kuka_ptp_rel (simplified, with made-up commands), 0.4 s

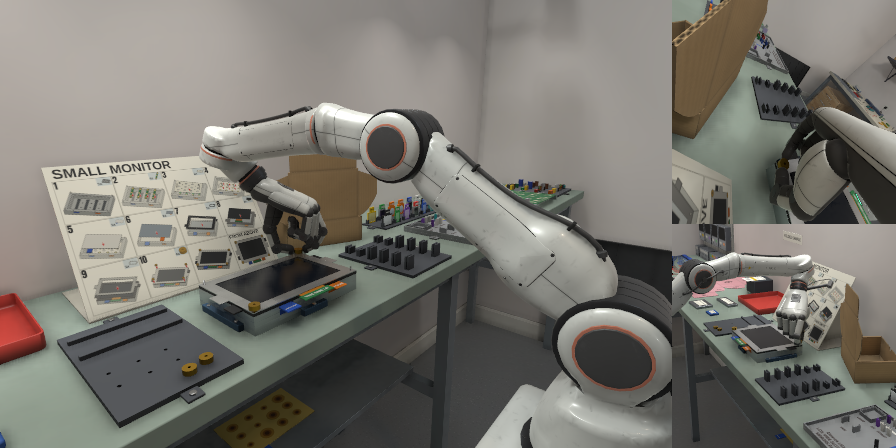R joints -6 47 51 -86 144 74, 678 -50 41, -4 -4 -100, -62 -78 6, 7, tips 24 47 155, 25 85 157, 9 64 89, -15 61 80, -31 59 72. Torso joints 355. Base. Camera 11 531 339, 66 -71 -25, -73 -68 -2

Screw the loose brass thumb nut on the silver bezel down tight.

PTP_REL {A1 -2.31, A2 -13.38, A3 21.68, A4 12.16, A5 -33.36, A6 4.51}
GRIP(12.8)
SET_thumb({thumb_x 0.0, thumb_y -3.2, thumb_z 0.0})
SET_index({index_x -1.0, index_y 4.6, index_z -0.7})
SET_middle({middle_x 0.1, middle_y -1.9, middle_z 10.9})
SET_ring({ring_x 0.3, ring_y -1.3, ring_z 5.4})
SET_little({little_x -0.6, little_y -0.7, little_z 4.8})
